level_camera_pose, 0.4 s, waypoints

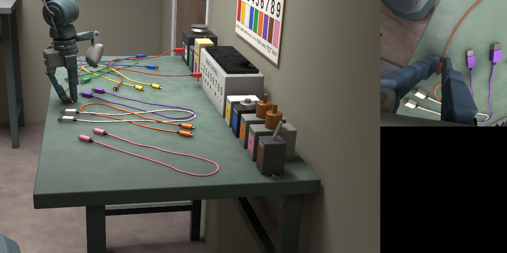R -324 508 1503, 7 100 3, 88 -7 47, 11. Base. Camera 520, 1 36 93, 100 -4 0
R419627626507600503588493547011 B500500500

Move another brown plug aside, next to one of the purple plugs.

R419627626506600503587493548022 B500501500
